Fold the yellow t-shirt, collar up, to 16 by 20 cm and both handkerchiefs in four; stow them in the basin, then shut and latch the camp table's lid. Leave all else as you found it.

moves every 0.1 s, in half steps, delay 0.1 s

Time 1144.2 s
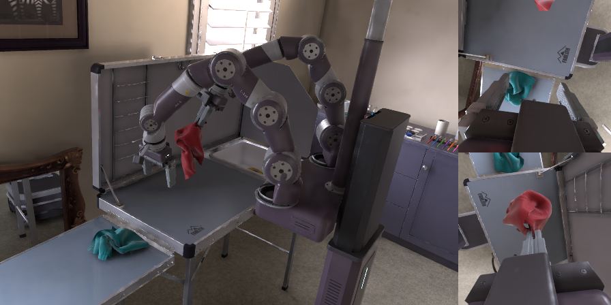C522 R487614598463593502425468557003e574539594 L462649549510596528583508444094e507547523

hold
hold
hold
R504498502
hold
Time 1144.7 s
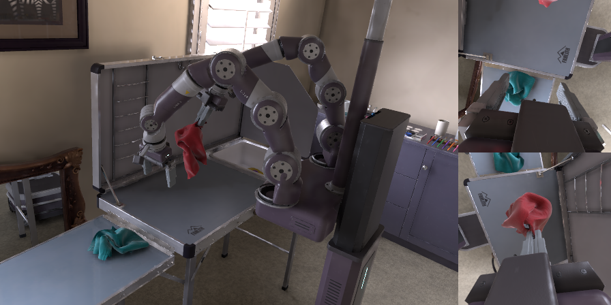C522 R487614598463593502425468557003e574539594 L462649549510596528583508444094e507547523

hold
hold
hold
hold
hold
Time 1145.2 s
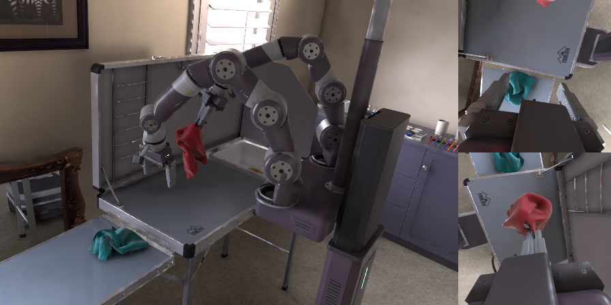C522 R487614598463593502425468557003e574538594 L462649549510596528583508444094e507547523

hold
hold
hold
hold
hold
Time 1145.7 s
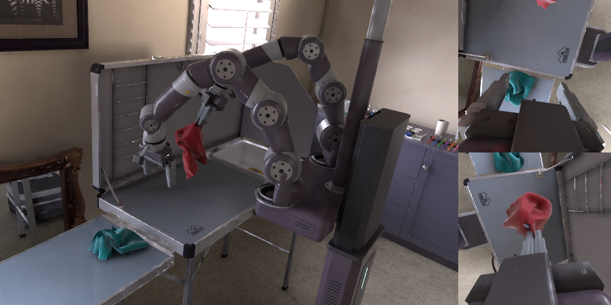C522 R487614598463593502425468557003e574538594 L462649549510596528583508444094e507547523

hold
hold
hold
hold
hold
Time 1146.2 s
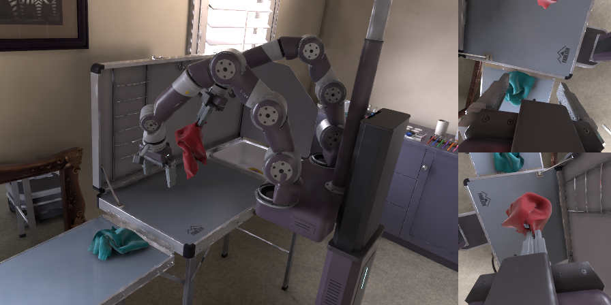C522 R487614598463593502425468557003e574538594 L462649549510596528583508444094e507547523

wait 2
R494518487499500496500
R483540475499500491500
R478558471499500488500 L500498500499498503500
R480568475498500487500
R489568484497500485500 L504498502498500501500
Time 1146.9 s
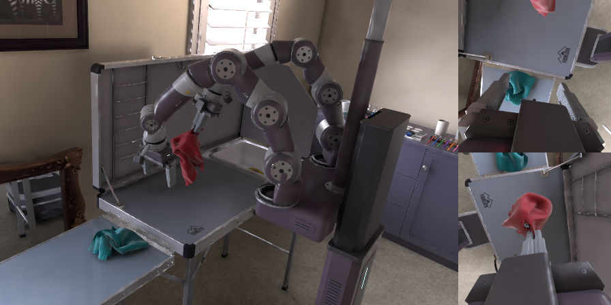C522 R483624593470595502422474558003e563545593 L462649549508596528583509445094e508547523

R497564495497500485500 L505500504497500502500
R511556512498500487500 L508504512494500502500
R522550529499500488500 L512508521492500503500
R535548544502500489500 L520516532492500503500
R542544554502500489500 L523520540492502503500
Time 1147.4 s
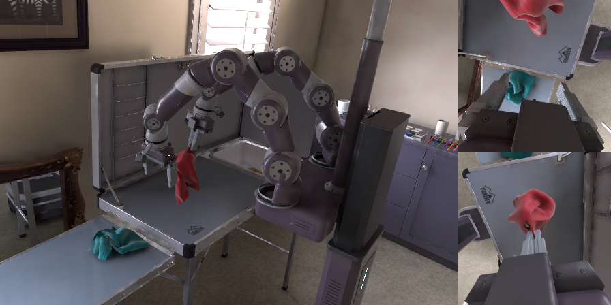C522 R484640596483599500420486558003e555552595 L463651552506597523583508445094e509547527

R543544555502500492500 L521520541492502503500
R541546552500500493500 L520518540492500503500
R538546549500500493500 L519518535494500502500
R537546547501500494500 L518518536496500501500
R537548547501500494500 L518518536494500502500
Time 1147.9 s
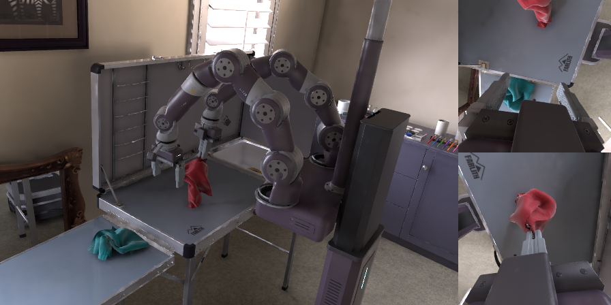C522 R494653610491600500419492558003e554554602 L468656563505599516582505443094e509549535

R537548547501500494500 L519516535494500502500
R537546547501500494500 L519516535494500502500
R538548549501500494500 L519516538496500501500
R537548547501500494500 L518514536496500501500
R535548547 L518516534494502502500
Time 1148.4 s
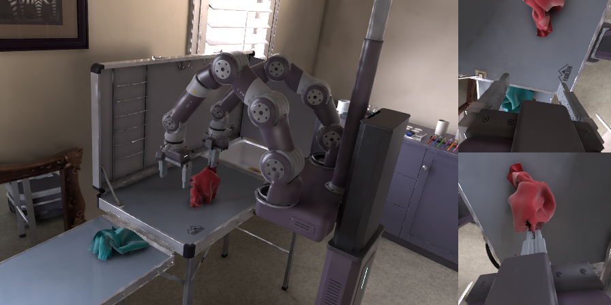C522 R504667623496600501418497558003e551560611 L473662573504599511582503443094e509552543

R535546547501502497500 L519514535494502502500
R537546547499502496500 L519514535496500501500
R537544547 L518512536496500501500
R537544547501500497500 L518512536496500501500
R538542549 L518510536497500502500
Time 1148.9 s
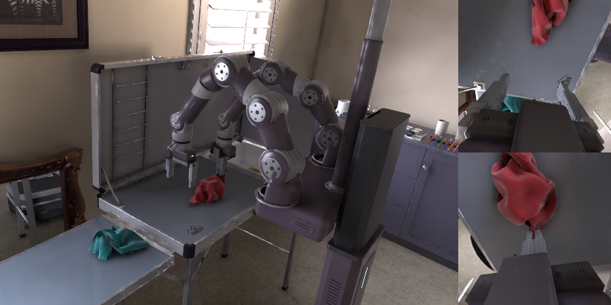C522 R513680637499600500419500558003e550568621 L478666583503600505582501443094e511556551

R540538550 L518508536497500502500
R541536552 L519506538497500502500
R538534552 L518504536497500502500
R532526543 L514504531497500502500
R524518532 L511502524
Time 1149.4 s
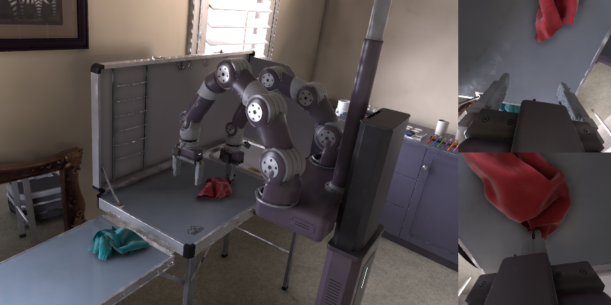C522 R523691651500600500419500558003e553575632 L482668593501600501582500443094e513559558

R516508516 L507500510499500503500
hold
hold
R499498498
hold
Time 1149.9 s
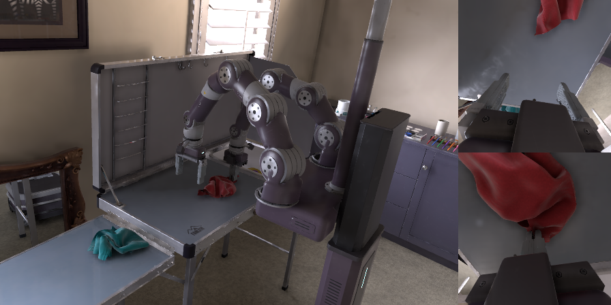C522 R526693654500600500419500558003e554576634 L484669595499600500582501443094e514559559

hold
R499498498
hold
hold
R501498497
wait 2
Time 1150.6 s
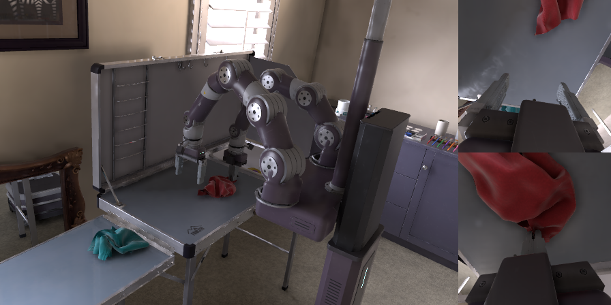C522 R525693654500600500419500558003e553576634 L483669595499600500582501443094e514559559

R502498499500498500514 L503498501499500498500
R502496499500498500537 L504500502
R503486501 L510500508
R503470501500500500520 L516500513500502500500
R504446502 L522498521
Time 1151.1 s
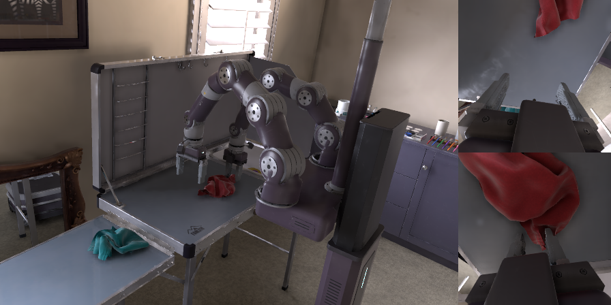C522 R526690654500600500418500558059e555573633 L485669597500600500582500442094e515560561

R504428502500500500522 L528498530
R503428493 L533500533
R503434483500500500513 L534502535
R502448479 L530504533
R502462479 L524504527
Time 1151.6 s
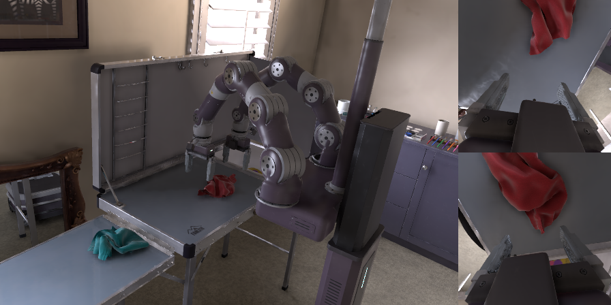C522 R526673652499600501418499557094e561560627 L493670606500600499581500442094e519561566

R503478486 L513502515
hold
R501498497
hold
hold
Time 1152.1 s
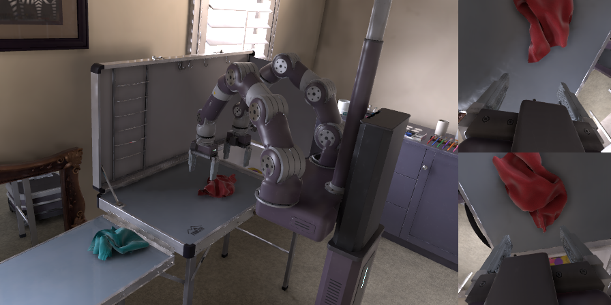C522 R526670650500600500418500557094e562558626 L495670608500600500581500442094e520562567

hold
hold
L501498497
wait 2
R501506502498498501482 L517504503502496499482
R501514504497496502460 L535514508503492498460
R501524509497494502466 L549526515503488498460
R501534512497492502460 L556536522503484498460
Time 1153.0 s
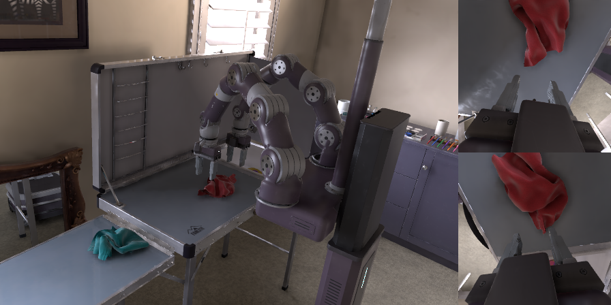C522 R526673652499600498417500555042e561561628 L501673610501600501585500447046e522563569

R501544512497492502467 L559544525503482498464
R500548510498494504486 L554550526505484497484
R498552508498496504500 L549558525505490497500
R500556507499496503500 L543562524503494498500
R501552504 L535560519
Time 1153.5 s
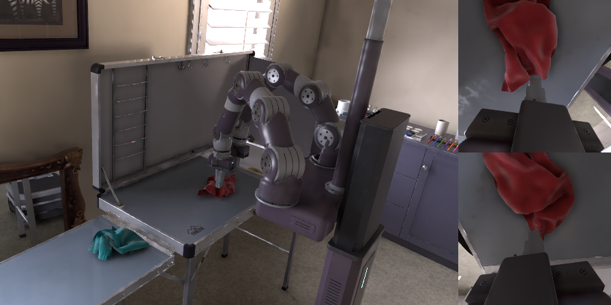C522 R526688655497600495414500550000e557572635 L515688617503600504590499457000e527573578

R501540502 L525548515
R502520499 L513526508
R501506497
hold
hold
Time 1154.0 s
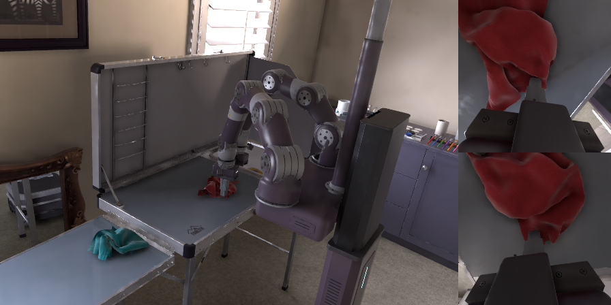C522 R526694655497600495413499550000e555577636 L519695619503600504590499457000e528578581

hold
hold
L499498498
L500498500
L500498500
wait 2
